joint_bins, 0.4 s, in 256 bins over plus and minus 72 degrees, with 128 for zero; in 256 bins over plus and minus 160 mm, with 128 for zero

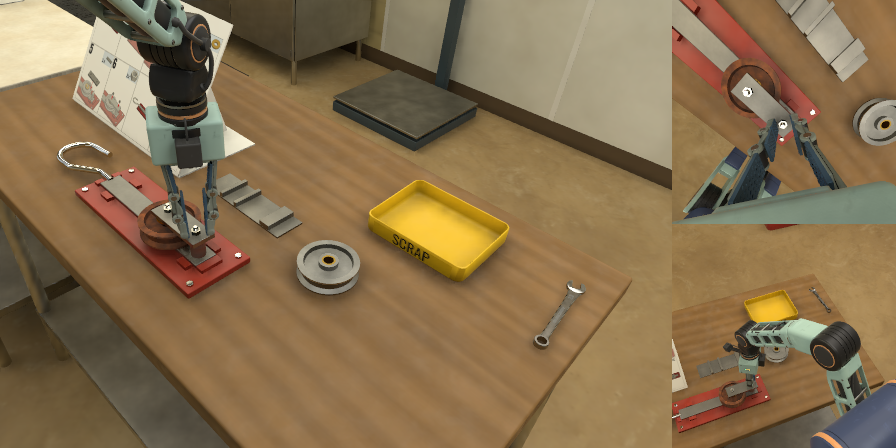R joints -17 28 8 104 -5 49 147, 469 190 84, -1 0 -100, 87 -49 -1, 24. Torso joints 376. Base. Camera 129 -385 619, 58 51 -63, 69 -72 6

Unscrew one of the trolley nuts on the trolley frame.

128 128 128 128 128 128 128 1 128 128 128 128
